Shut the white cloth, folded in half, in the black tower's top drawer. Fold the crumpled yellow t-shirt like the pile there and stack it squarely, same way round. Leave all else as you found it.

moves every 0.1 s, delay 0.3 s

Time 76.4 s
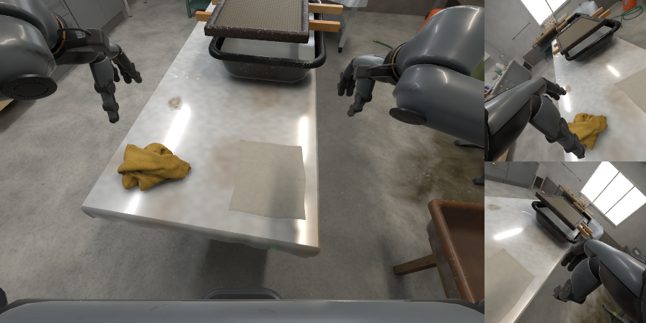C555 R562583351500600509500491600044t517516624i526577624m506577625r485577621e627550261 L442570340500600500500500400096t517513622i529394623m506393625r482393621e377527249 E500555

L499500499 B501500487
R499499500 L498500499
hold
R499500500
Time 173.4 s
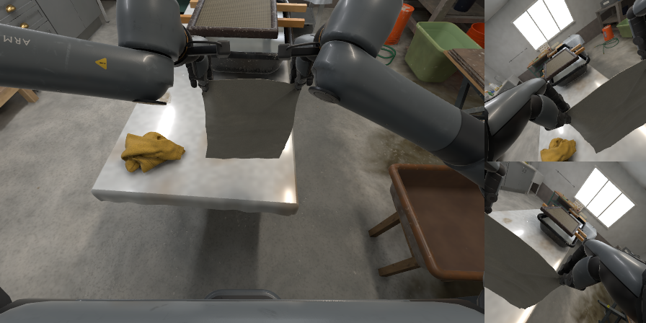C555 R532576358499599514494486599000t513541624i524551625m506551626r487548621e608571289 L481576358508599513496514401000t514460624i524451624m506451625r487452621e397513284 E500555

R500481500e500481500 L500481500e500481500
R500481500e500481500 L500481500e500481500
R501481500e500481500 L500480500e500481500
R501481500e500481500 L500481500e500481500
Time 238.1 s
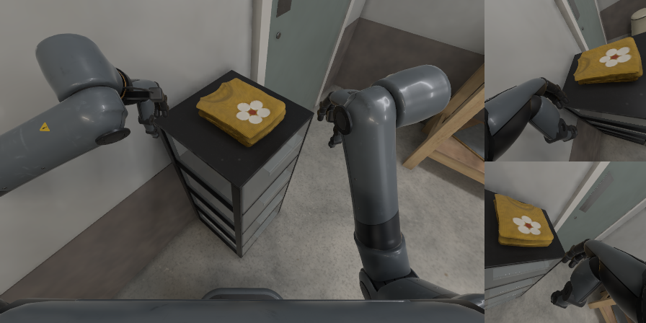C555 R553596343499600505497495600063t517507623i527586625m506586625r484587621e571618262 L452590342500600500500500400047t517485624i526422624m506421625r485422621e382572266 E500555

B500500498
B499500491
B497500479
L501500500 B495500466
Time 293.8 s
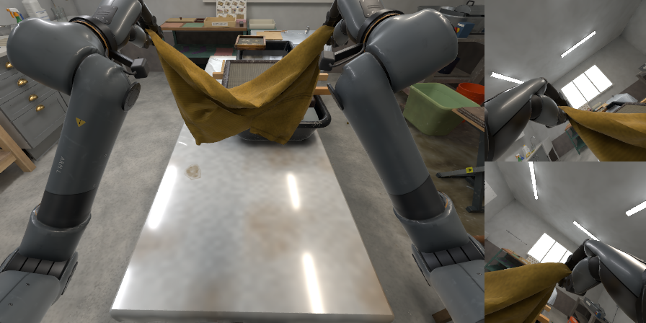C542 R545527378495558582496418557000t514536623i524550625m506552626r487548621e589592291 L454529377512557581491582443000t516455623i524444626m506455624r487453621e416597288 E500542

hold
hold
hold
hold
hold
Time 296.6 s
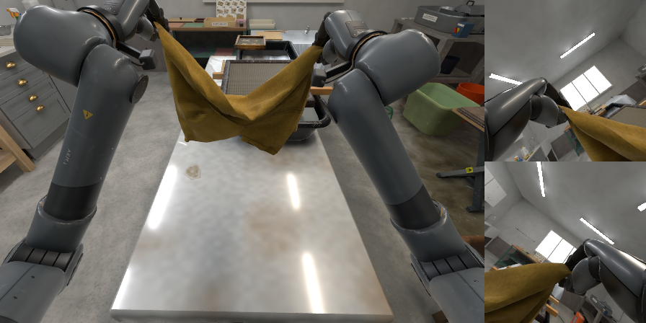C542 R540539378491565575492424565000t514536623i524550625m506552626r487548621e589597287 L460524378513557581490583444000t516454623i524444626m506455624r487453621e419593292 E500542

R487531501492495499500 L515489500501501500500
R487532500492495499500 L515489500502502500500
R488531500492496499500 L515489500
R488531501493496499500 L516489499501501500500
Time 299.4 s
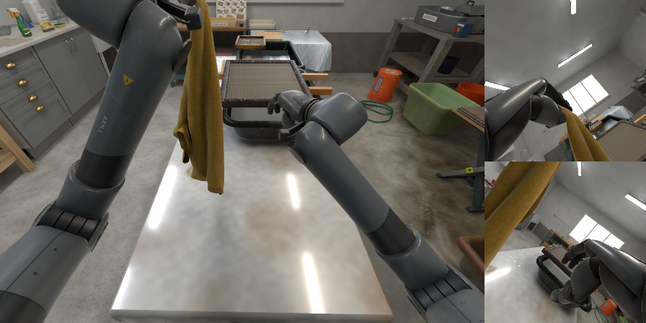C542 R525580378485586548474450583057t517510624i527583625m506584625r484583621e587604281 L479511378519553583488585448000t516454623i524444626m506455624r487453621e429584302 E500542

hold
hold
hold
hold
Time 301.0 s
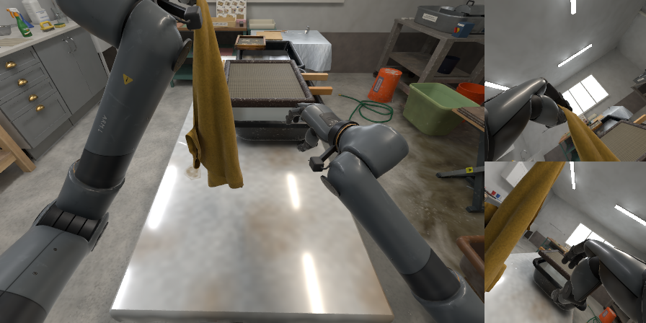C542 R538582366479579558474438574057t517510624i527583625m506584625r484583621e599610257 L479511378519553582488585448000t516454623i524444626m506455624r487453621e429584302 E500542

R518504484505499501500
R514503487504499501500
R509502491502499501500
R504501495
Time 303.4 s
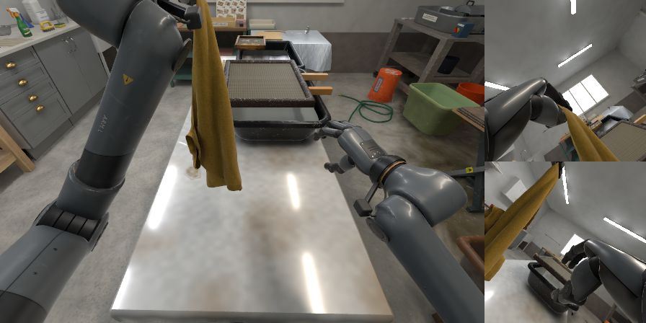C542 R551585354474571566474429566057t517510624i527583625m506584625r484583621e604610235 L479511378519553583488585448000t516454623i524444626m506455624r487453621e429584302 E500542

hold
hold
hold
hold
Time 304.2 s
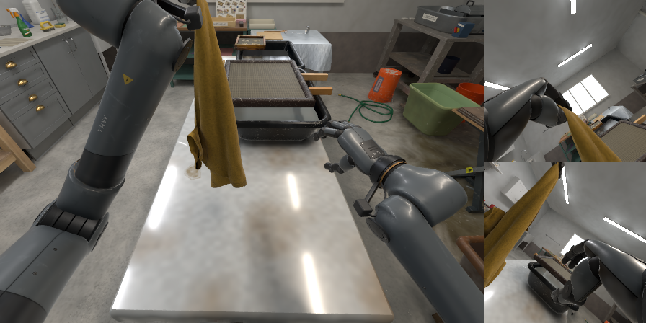C542 R551585354474571566474429566057t517510624i527583625m506584625r484583621e604610235 L479511378519553583488585448000t516454623i524444626m506455624r487453621e429584302 E500542

hold
hold
hold
hold
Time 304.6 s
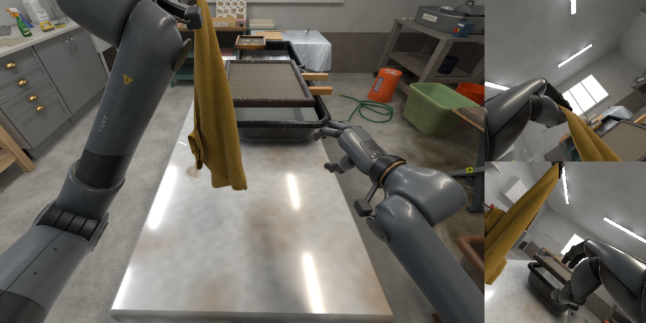C542 R551585354474571566474429566057t517510624i527583625m506584625r484583621e604610235 L479511378519553583488585448000t516454623i524444626m506455624r487453621e429584302 E500542

hold
hold
hold
hold
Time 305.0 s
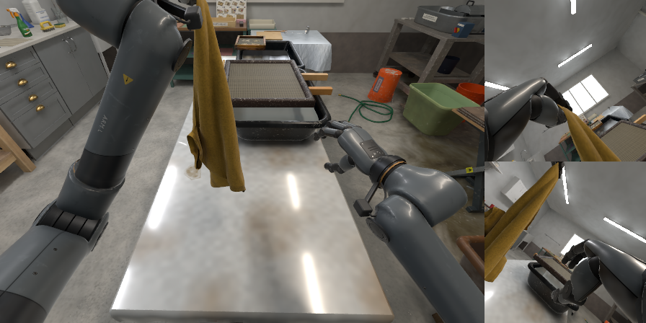C542 R551585354474571566474429566057t517510624i527583625m506584625r484583621e604610235 L479511378519553583488585448000t516454623i524444626m506455624r487453621e429584302 E500542

hold
hold
hold
hold
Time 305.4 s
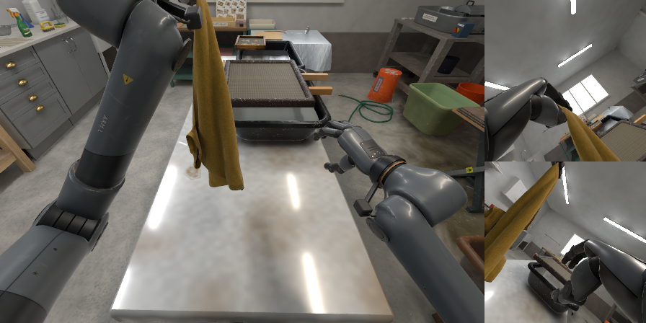C542 R551585354474571566474429566057t517510624i527583625m506584625r484583621e604610235 L479511378519553583488585448000t516454623i524444626m506455624r487453621e429584302 E500542

hold
hold
hold
hold
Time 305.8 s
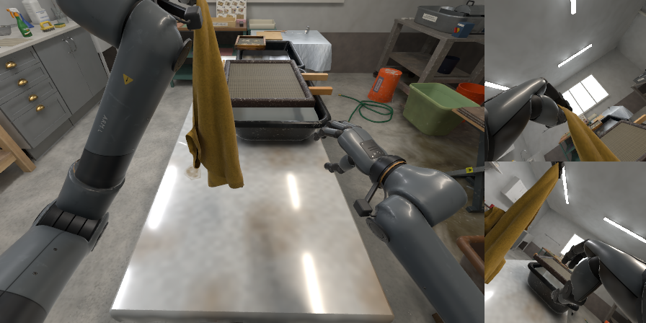C542 R551585354474571566474429566057t517510624i527583625m506584625r484583621e604610235 L479511378519553583488585448000t516454623i524444626m506455624r487453621e429584302 E500542

hold
hold
hold
hold
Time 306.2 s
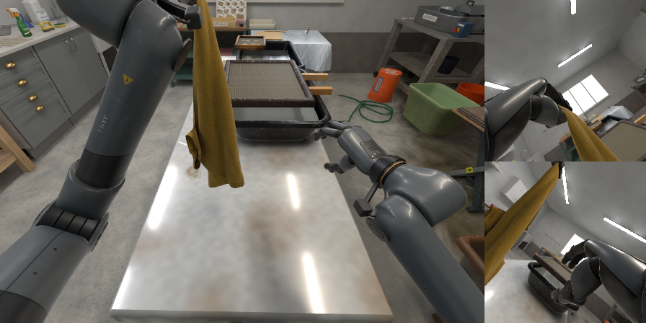C542 R551585354474571566474429566057t517510624i527583625m506584625r484583621e604610235 L479511378519553583488585448000t516454623i524444626m506455624r487453621e429584302 E500542

hold
hold
hold
hold
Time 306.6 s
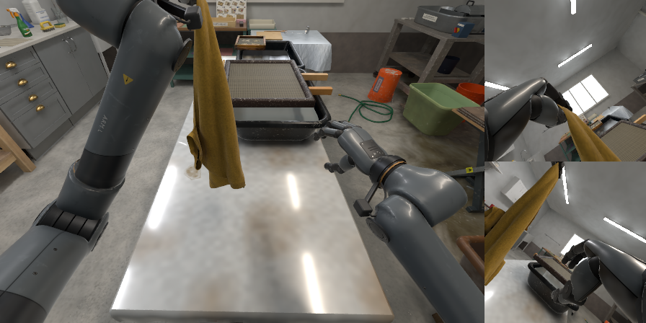C542 R551585354474571566474429566057t517510624i527583625m506584625r484583621e604610235 L479511378519553583488585448000t516454623i524444626m506455624r487453621e429584302 E500542

hold
hold
hold
hold
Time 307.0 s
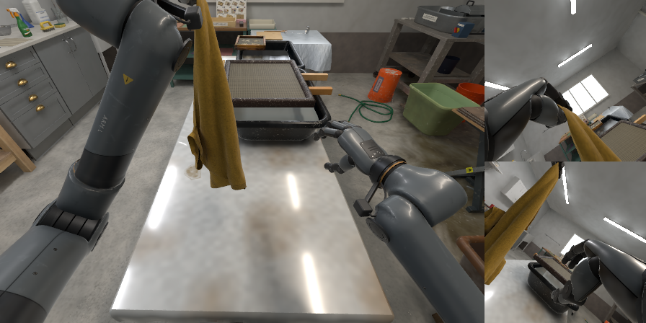C542 R551585354474571566474429566057t517510624i527583625m506584625r484583621e604610235 L479511378519553583488585448000t516454623i524444626m506455624r487453621e429584302 E500542

hold
hold
hold
hold
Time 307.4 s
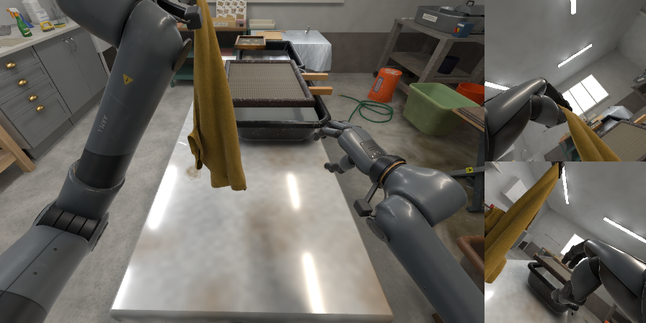C542 R551585354474571566474429566057t517510624i527583625m506584625r484583621e604610235 L479511378519553583488585448000t516454623i524444626m506455624r487453621e429584302 E500542

hold
R499500500500501502500 L501500501
R497500500500502503500 L503500502
R495501500500503505500 L506499502500499500500
R493501500499504507500 L508499502
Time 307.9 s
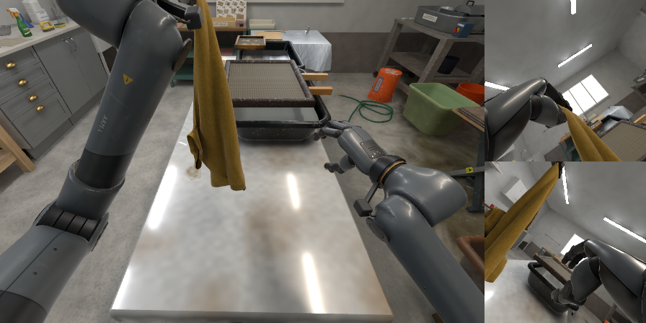C542 R551585354473570566475429566057t517510624i527583625m506584625r484583621e603611235 L479511378519553583488585448000t516454623i524444626m506455624r487453621e429584302 E500542

R492502499499505508500 L509500503500498500500
R491502499499506509500 L509500504
R491502499499506509500 L509499504500498500500
R490502499499506509500 L510499504500498500500
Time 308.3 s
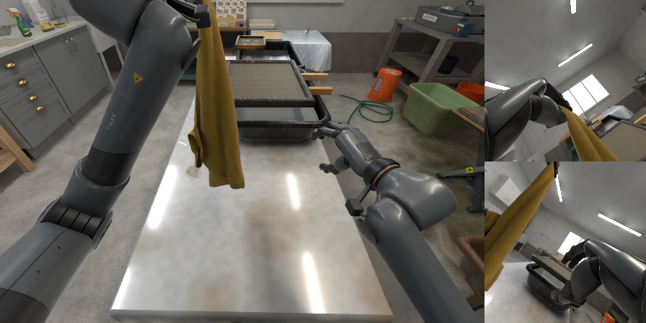C542 R548585354471568567486428568057t517510624i527583625m506584625r484583621e595617235 L482511380518553583489585448000t516454623i524444626m506455624r487453621e431583303 E500542

R490502500499506509500 L510500504500498501500
R491502500499506509500 L510500503501498501500
R491502499499505509500 L510500503501498500500
R491502499499505509500e479505496 L510500504500498500500
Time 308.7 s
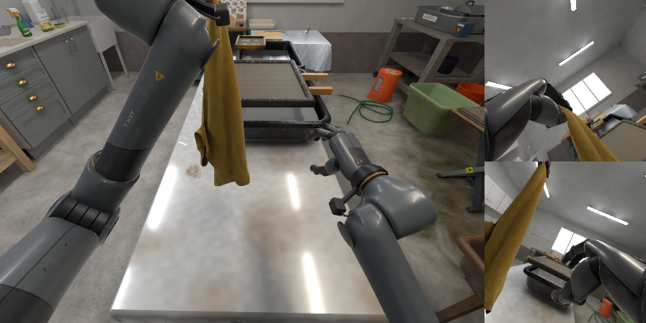C542 R543586354468565569502428569057t517510624i527583625m506584625r484583621e581623234 L487511382515553583490585447000t516454623i524444626m506455624r487453621e434581304 E500542

R490502499499506509500e485503497 L510500504500498500500
R490502500499506509500e486502497 L510500504500498500500
R491502500499505510500e487502497 L510499504
R491502499499505510500e488502497 L510499504500498500500
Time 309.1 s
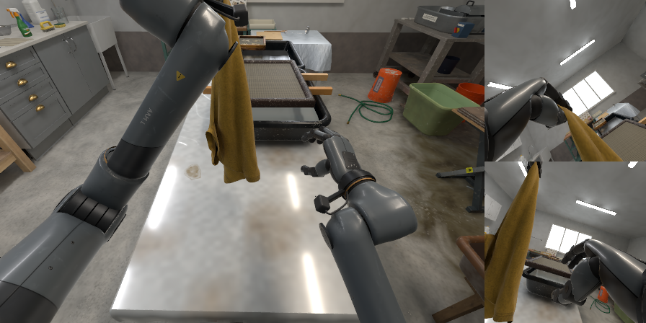C542 R539586353465562570518431570057t517510624i527583625m506584625r484583621e571626232 L491511383512553584492585448000t516454623i524444626m506455624r487453621e438580306 E500542

R490502499499506509500e488502498 L510500504
R491502500499506509500e488501499 L510500503500498500500
R491502500499506509500e489500499 L510500504
R490502500498505509500e490500499 L510499504500498500500
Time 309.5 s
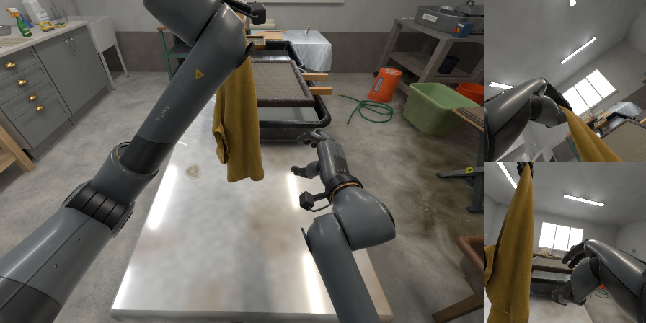C542 R535587353462558573534436569057t517510624i527583625m506584625r484583621e566627231 L495511385510553584493585447000t516454623i524444626m506455624r487453621e441578307 E500542

R490502500499505509500e491500500 L510499504501498500500
R491502501499506509500e492501501 L510499503501498500500
R491503502499506509500e493501503 L510500504500498500500
R490502502499505509500e495500504 L510500504500498500500
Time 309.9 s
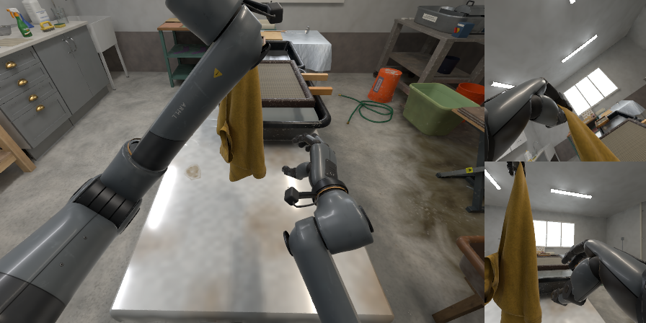C542 R531588353461554575548443566057t517510624i527583625m506584625r484583621e561627231 L499511387508553584495585447000t516454623i524444626m506455624r487453621e445576308 E500542

R490502502499505509500e496500505 L510500504500497500500
R491502502499506510500e497501507 L510500504
R491503503499506510500e498501508 L510500504500498500500
R490503503499505509500e499500510 L510499504500498500500
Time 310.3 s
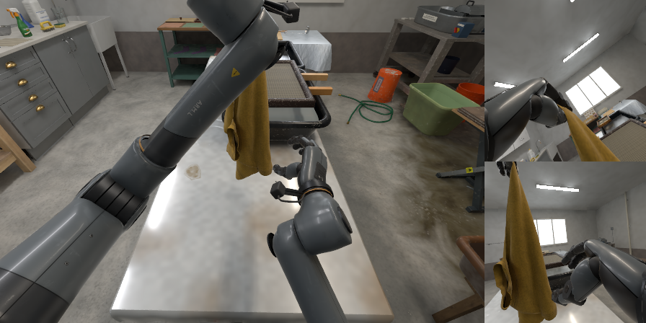C542 R527589354460550577561452563057t517510624i527583625m506584625r484583621e558627232 L504512389504553585497585447000t516454623i524444626m506455624r487453621e448574308 E500542

R491502503499505509500e500500511 L510500504500498500500e504491502
R491502503499506509500e500499512 L509500504500497500500e501489503
R491502504499506509500e500499514 L509499504e501489503
R490503504498505509500e500499514 L509499503500498500500e502490502
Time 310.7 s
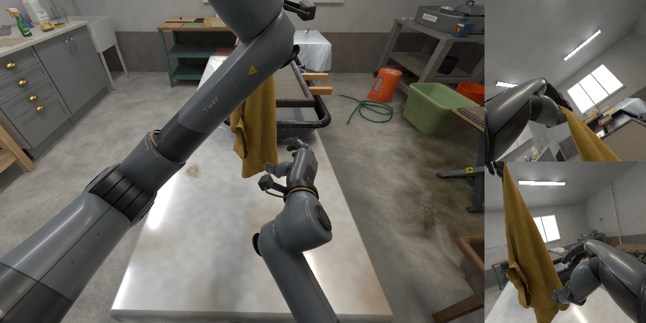C542 R523589355460545580573462557057t517510624i527583625m506584625r484583621e558627236 L508511391502553585499585447000t516454623i524444626m506455624r487453621e451571309 E500542

R492502504498505508500e498499512 L509500503500498500500e504492502
R493501503499504507500e497499510 L508500503
R494502502500503506500e498499508 L506500502500499500500
R496501501500503504500e500499507 L504499501
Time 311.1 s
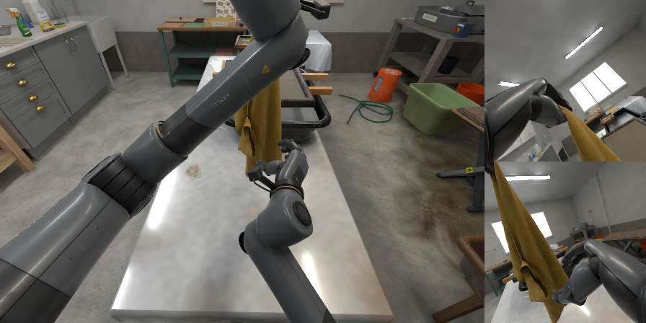C542 R519590357462542582582474551057t517510624i527583625m506584625r484583621e557627242 L512511393499553585501585447000t516454623i524444626m506455624r487453621e453567310 E500542

R498500501e501499505 L502499501500499500500
hold
hold
hold
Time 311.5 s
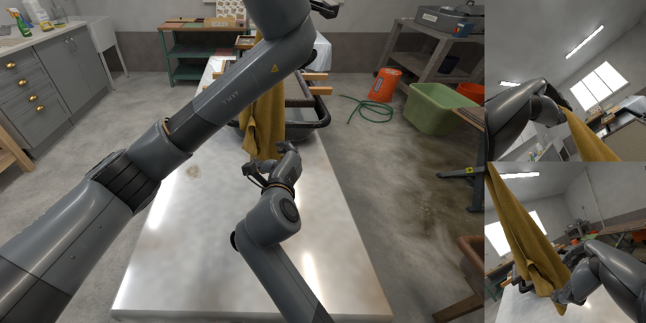C542 R517591358462539584585479548057t517510624i527583625m506584625r484583621e557627245 L514511394498553585501585447000t516454623i524444626m506455624r487453621e454566310 E500542

hold
hold
hold
hold
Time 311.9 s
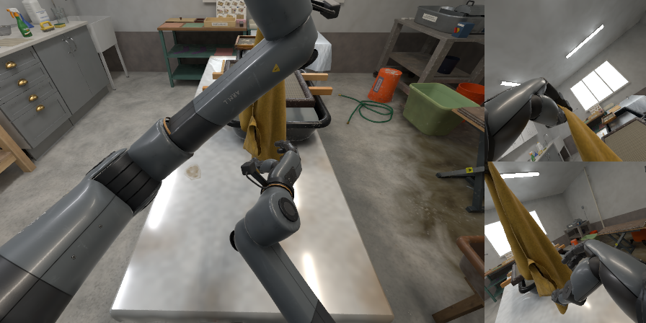C542 R517591358462539584585479548057t517510624i527583625m506584625r484583621e557627245 L514511394497553585502585447000t516454623i524444626m506455624r487453621e454566310 E500542

hold
hold
hold
hold
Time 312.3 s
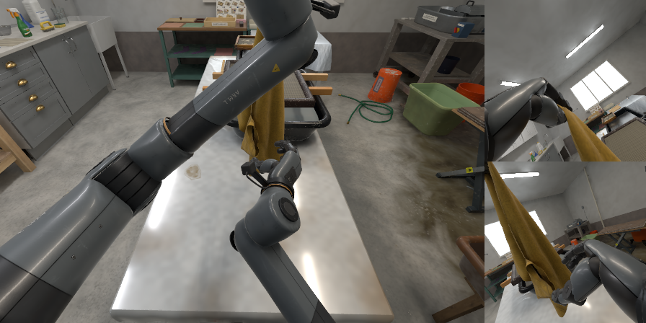C542 R517591358462540584585479548057t517510624i527583625m506584625r484583621e557627245 L514511394497553585502585447000t516454623i524444626m506455624r487453621e454566310 E500542

hold
hold
hold
hold
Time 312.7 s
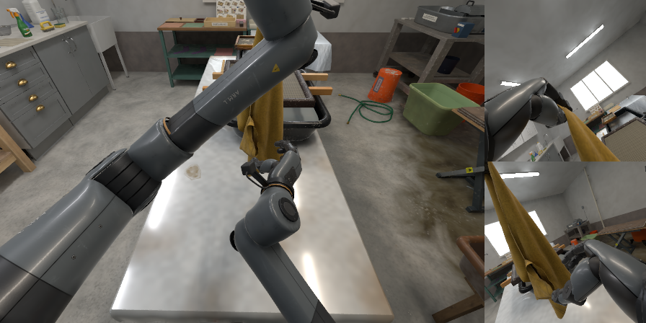C542 R517591358462540584585479548057t517510624i527583625m506584625r484583621e557627245 L514511394497553585502585447000t516454623i524444626m506455624r487453621e454566310 E500542

hold
hold
hold
hold
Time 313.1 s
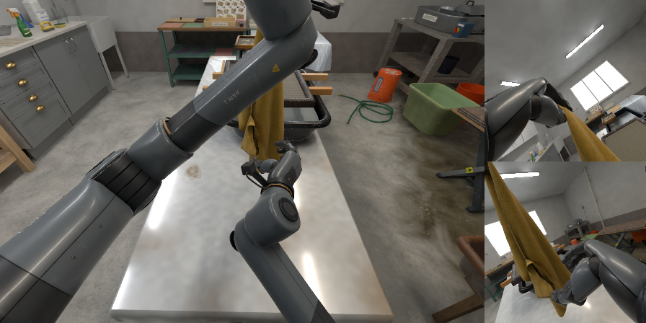C542 R517591358462540584585479548057t517510624i527583625m506584625r484583621e557627245 L514511394497553585502585447000t516454623i524444626m506455624r487453621e454566310 E500542

hold
hold
hold
hold
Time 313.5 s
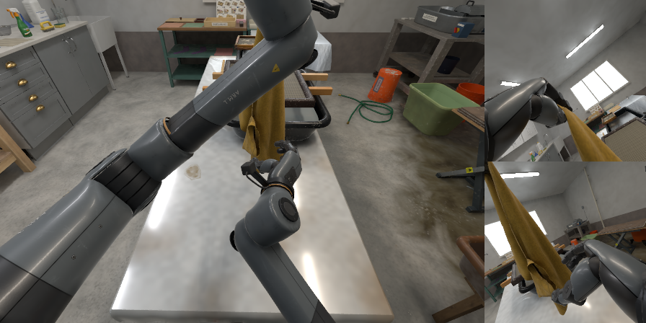C542 R517591358462540584585479548057t517510624i527583625m506584625r484583621e557627245 L514511394497553585502585447000t516454623i524444626m506455624r487453621e454566310 E500542

hold
hold
hold
hold
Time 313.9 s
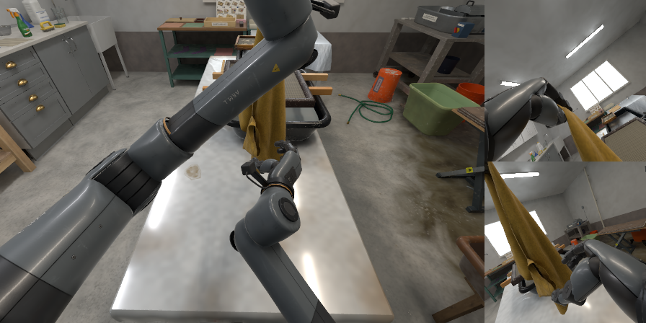C542 R517591358462540584585479548057t517510624i527583625m506584625r484583621e557627245 L514511394497553585502585447000t516454623i524444626m506455624r487453621e454566310 E500542

hold
hold
hold
hold
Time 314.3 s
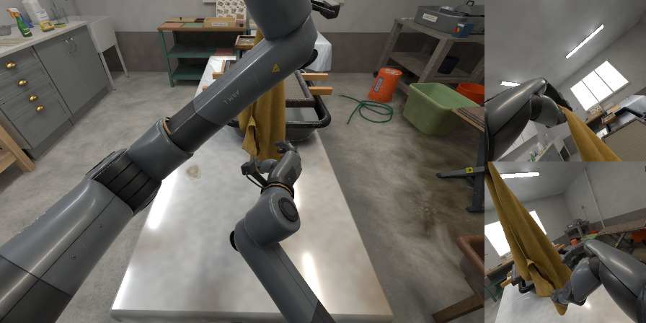C542 R517591358462540584585479548057t517510624i527583625m506584625r484583621e557627245 L514511394497553585502585447000t516454623i524444626m506455624r487453621e454566310 E500542

hold
hold
hold
hold
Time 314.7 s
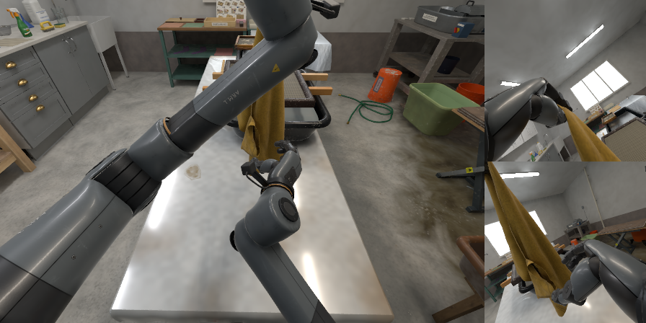C542 R517591358462540584585479548057t517510624i527583625m506584625r484583621e557627245 L514511394497553585502585447000t516454623i524444626m506455624r487453621e454566310 E500542

hold
hold
hold
hold
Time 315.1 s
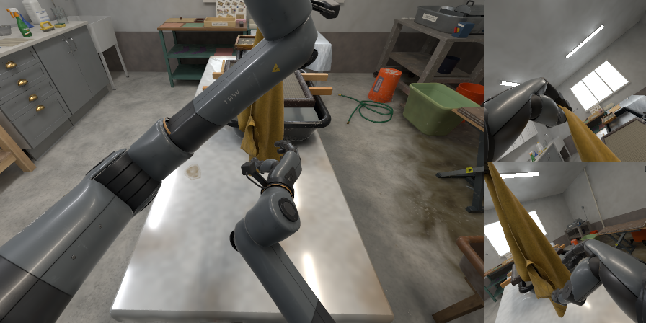C542 R517591358462540584585479548057t517510624i527583625m506584625r484583621e557627245 L514511394497553585502585447000t516454623i524444626m506455624r487453621e454566310 E500542

R498501501t500502500i500498500m500497500r500497500e503500504
R496502503t500505500i500495500m500495500r500495500e506499508
R495503505e506498510
R494504507t500504500i500498500m500499500e506498512
